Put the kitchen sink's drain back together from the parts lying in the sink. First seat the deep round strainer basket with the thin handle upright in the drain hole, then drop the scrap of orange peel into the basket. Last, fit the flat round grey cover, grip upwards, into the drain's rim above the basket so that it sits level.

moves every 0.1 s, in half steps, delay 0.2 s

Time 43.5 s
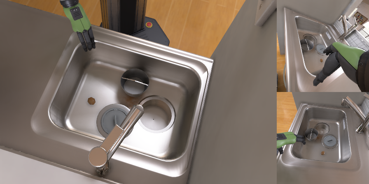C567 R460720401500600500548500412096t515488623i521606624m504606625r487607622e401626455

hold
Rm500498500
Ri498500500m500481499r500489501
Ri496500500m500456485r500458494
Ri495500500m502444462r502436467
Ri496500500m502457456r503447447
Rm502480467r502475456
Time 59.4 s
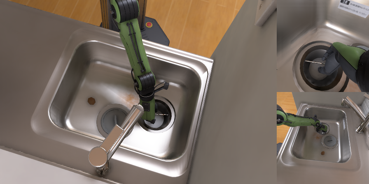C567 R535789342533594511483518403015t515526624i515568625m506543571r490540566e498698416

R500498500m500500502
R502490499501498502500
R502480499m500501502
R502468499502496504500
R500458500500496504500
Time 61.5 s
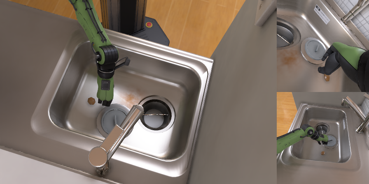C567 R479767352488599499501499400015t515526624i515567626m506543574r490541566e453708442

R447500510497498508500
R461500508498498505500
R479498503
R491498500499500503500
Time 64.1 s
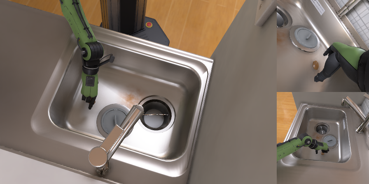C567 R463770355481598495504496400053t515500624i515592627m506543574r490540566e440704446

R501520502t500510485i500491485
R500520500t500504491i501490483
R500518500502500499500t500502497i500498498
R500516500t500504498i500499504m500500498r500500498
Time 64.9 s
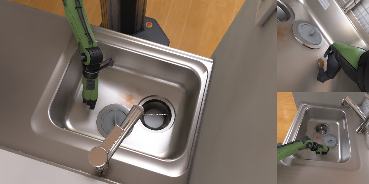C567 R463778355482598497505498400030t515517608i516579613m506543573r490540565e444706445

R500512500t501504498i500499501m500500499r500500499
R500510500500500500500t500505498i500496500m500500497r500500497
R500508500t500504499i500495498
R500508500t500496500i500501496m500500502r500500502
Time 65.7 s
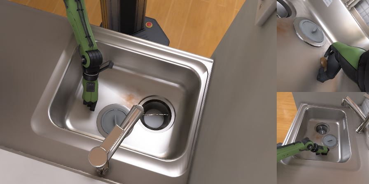C567 R463782355483598498505499400029t516516607i516578608m506543574r490540566e446707445

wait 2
R498504501
R498506501
R498506501500500500500
hold
Rt501499500
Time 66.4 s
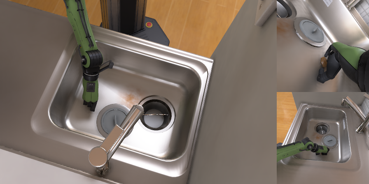C567 R463782355483598498505499400030t515516607i516578607m506543574r490541566e446707444

hold
Rt502502499i501496500
Rt502505499i501495500
hold
Rt500505500i500495501
Rt500503500i500496501
Ri500496501
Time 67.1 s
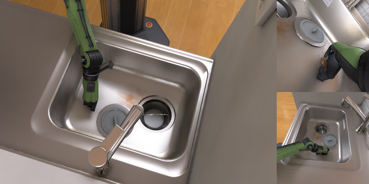C567 R463783355483599497505498400024t517520606i517575607m506543574r490541566e446707444

R499506503t501501500i501495500
Rt501501500i500500501
Rt500499500i500499500r500500499
Rt500501500i500498500m500500497r500500497
R497504504
R497496504t500503499i501496499m500500497r500500497
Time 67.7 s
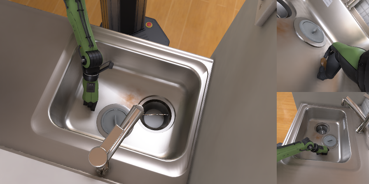C567 R463783355483599497505498400020t517522606i517571607m506543574r490541566e446707444

R499486503t500503499i500496499m500500497r500500497
R502468499498500501500m500500497
R507456496496500502500t500501500i500498500m500500497r500500497
R525452492496502497500m500500497r500501498
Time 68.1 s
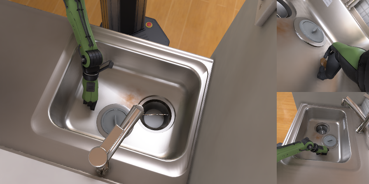C567 R463782355483598498505499400019t517523606i517569607m506544571r490541563e446706445

R548458488498504492500m500500499
R574472482499506485500
R589488477500506482500
R594498474502506481500
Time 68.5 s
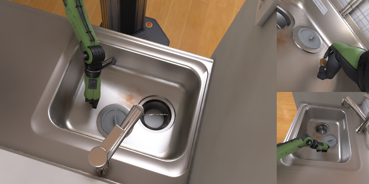C567 R468773354485599496503496400018t517523606i517569607m506544567r490541560e444706445

R594500474502506481500
R594500474501506479500
R594500474501504479500
R594500474501504479500
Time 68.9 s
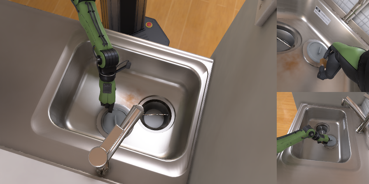C567 R487771349498600497499497400018t517523606i517569607m506544568r490542560e457709441

R594500474501504479500
R595500476501502479500
R595500476499502480500
R594500474499502480500
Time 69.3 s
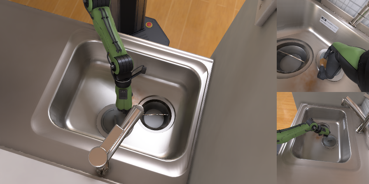C567 R507771343512599498495499400018t517523606i517569607m506544568r490542560e471710435

R590504474497502481500
R576520478498502483500
R559538484499502485500t500502499i500497499r500500501
R536544491500502491500t500503499i500496499
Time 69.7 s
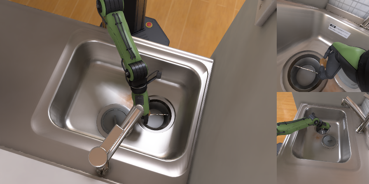C567 R527771338526597498494499400018t517523606i517569607m506544568r490542560e485708428

R513544496500502496500m500501499r500500499
R501536497501502497500t500503499i501495499m500501498
R498528501t500502499i500496499
R498518501i500497499m500499500
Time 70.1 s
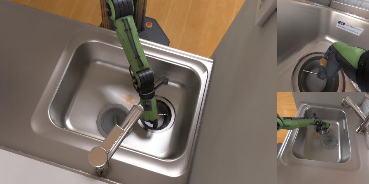C567 R536780335533594497493500400018t517524606i517569608m506544568r490542560e493703422

R496512502500502500500m500499501r500500501
R500504500
R498502501m500500501
R500500500500500500500
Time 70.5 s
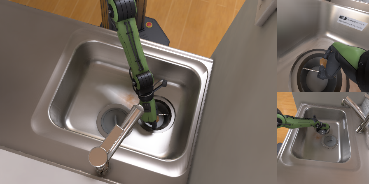C567 R535784336534594497492500400018t517524606i517569608m506544567r490542559e495700418

hold
Rt500501499i500497499
Rt500501500i500499500
Rt500499500i500501500
Rt500497500i500502500
Rt500496501i500504500
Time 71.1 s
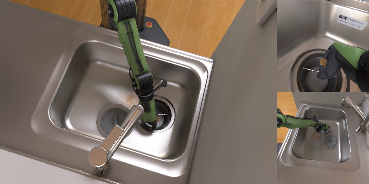C567 R535785336534594497491500400018t517524606i517569608m506544567r490542560e496700418

Rt499495500i499506500r500500501
Rt499495500i499507499m500500503r500499503
Rm500500505r500499504
Rm500500505r500499504
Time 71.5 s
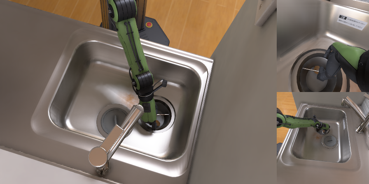C567 R535785336534594497491500400025t516519607i516574608m506544568r490542560e496700418

Rm500500504r500500503
Rr500500502
hold
hold
R500490500502502499500
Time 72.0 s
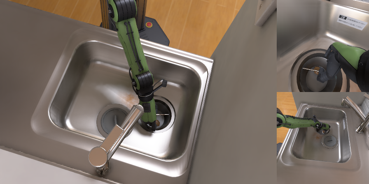C567 R535785336534594497491500400029t516517607i516578607m506543574r490541565e495700418

R499480498504504498500
R499468498505508497500
R496458500507510496500
R485446501509516496500
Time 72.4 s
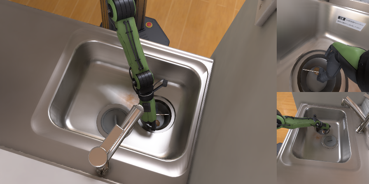C567 R535782335535594498489502401029t516517607i516578607m506543574r490541565e494701419

R472440498511524495500
R458448496513528494500
R446464495513530496500
R438480497514532497500
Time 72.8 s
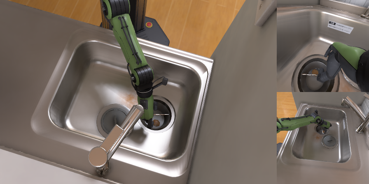C567 R531771335538592500476510403029t516517607i516578607m506543574r490541565e489705424

R437488495514532497500
R438496497513532498500
R440496496510534497500
R439496494510534497500
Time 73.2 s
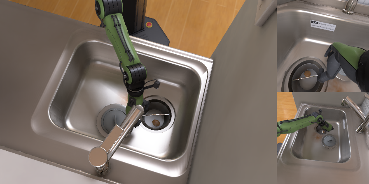C567 R519767334540592500455519413029t516517607i516578607m506543574r490541565e482706424

R435496494509534500500
R435496494507532501500
R433496495505532502500
R436494496503528501500
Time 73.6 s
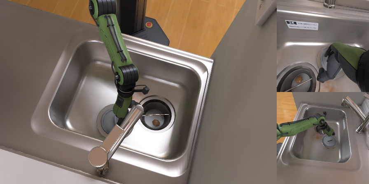C567 R506766333541591496436525428029t516517607i516578607m506543574r490541565e477705423

R441494498501524502500
R453496499501518502500
R463498498502514504500
R479498499
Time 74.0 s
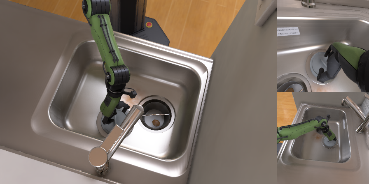C567 R493765332539592490423526442029t516517607i516578607m506543574r490541565e471704422

hold
R498500501
hold
R500500500
Rt501498504i500503506m500500505
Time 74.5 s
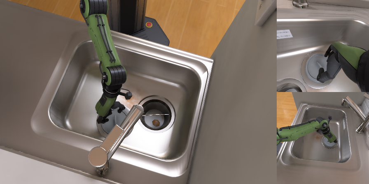C567 R489765332537592489420526445029t516517607i516578607m506543574r490541566e469703422

Rt503491512i501511514m499502521
Rt499482516i503521516m498523542
Rt499476512i505523510m500555545
Rt499480505i505512504m501554530
Ri505503502m502538511
